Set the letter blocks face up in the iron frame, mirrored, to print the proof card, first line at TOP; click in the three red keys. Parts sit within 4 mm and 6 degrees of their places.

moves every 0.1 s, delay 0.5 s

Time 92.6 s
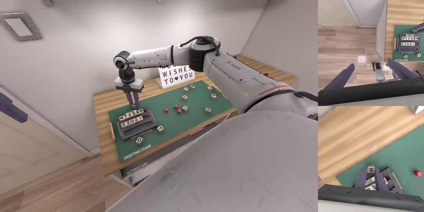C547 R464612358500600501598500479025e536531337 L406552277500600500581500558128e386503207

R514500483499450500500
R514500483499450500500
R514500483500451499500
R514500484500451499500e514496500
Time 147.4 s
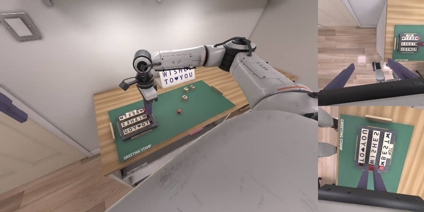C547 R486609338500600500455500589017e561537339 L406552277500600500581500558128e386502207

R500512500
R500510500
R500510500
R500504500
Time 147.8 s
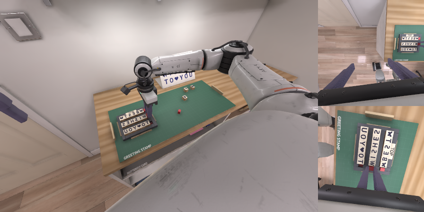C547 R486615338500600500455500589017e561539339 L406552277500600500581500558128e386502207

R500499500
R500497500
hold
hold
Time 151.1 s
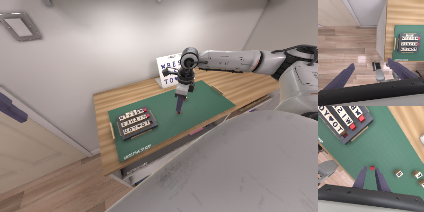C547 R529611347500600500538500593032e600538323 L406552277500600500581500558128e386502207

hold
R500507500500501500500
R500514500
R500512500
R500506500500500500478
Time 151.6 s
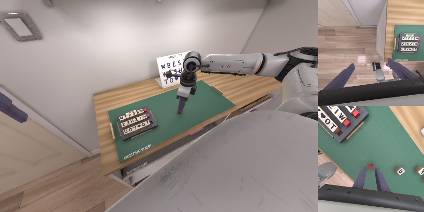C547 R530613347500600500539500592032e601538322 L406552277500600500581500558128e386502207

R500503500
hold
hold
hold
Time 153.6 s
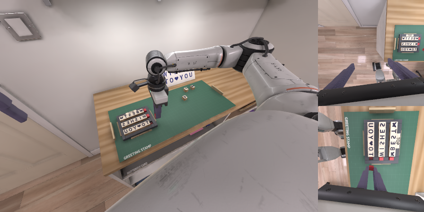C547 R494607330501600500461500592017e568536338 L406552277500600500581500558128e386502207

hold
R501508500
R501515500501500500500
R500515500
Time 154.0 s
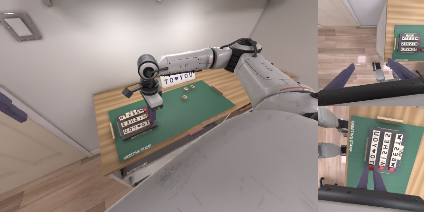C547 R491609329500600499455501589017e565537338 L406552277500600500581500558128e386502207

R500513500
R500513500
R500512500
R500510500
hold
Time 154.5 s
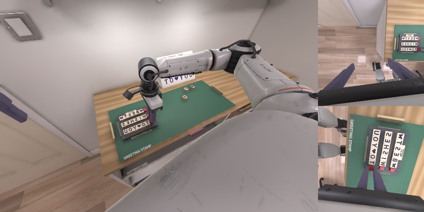C547 R491613329500600500455500589017e565539338 L406552277500600500581500558128e386502207

R500504500
R500498500
R500497500
hold
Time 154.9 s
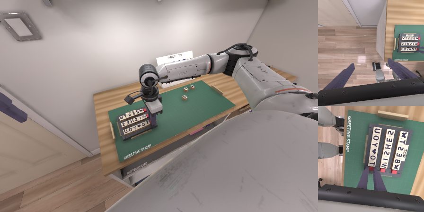C547 R491616329500600500455500589017e565541339 L406552277500600500581500558128e386502207

hold
hold
R500500500
hold
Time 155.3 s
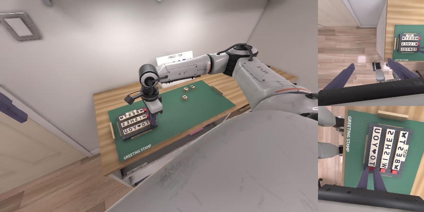C547 R491616329500600500455500589017e565540338 L406552277500600500581500558128e386502207

hold
hold
R500500500500500500515
hold
hold
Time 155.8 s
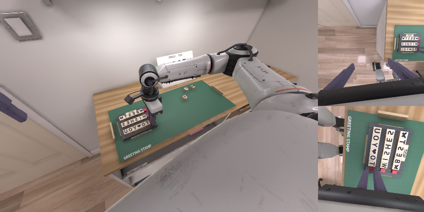C547 R491616329500600500455500589017e565541338 L406552277500600500581500558128e386502207

hold
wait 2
R500499500
R500488500
R501473499500500500540
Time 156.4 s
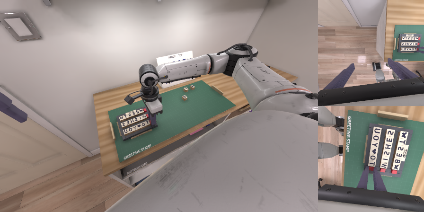C547 R491616329500600500455500589032e565541338 L406552277500600500581500558128e386502207

R503462494500500500540
R506457487500500500540
R509455483500500500540
R509456483499500499535
R508461484499500499500
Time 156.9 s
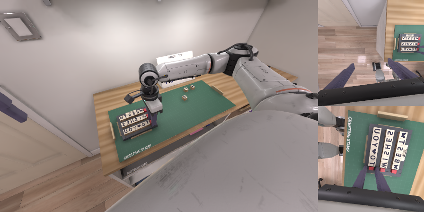C547 R491612329500600500455500589042e566538338 L406552277500600500581500558128e386502207

R506468487
R505477491e500486498
R503486495
R501494498
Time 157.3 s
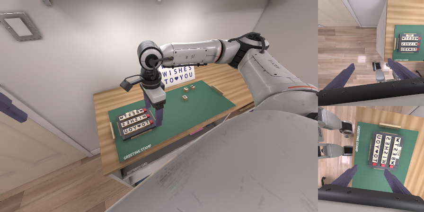C547 R494593323499600501455499589123e568531338 L406552277500600500581500558128e386502207

hold
hold
hold
hold
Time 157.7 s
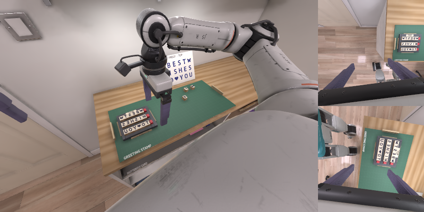C547 R497580318500600500455500589128e568525337 L406552277500600500581500558128e386502207

hold
hold
hold
hold
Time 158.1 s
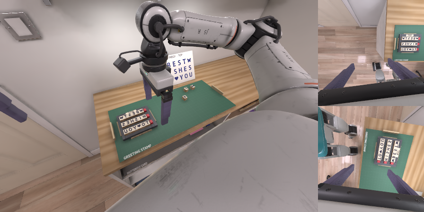C547 R497579318500600500455500589128e568525337 L406552277500600500581500558128e386502207

hold
hold
hold
hold
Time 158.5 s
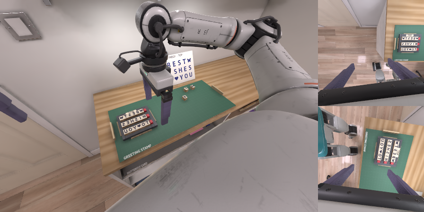C547 R497579318500600500455500589128e568525337 L406552277500600500581500558128e386502207

hold
hold
hold
hold
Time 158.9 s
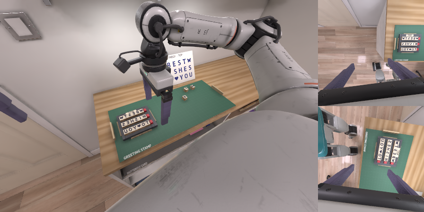C547 R497579318500600500455500589128e568525337 L406552277500600500581500558128e386502207

done
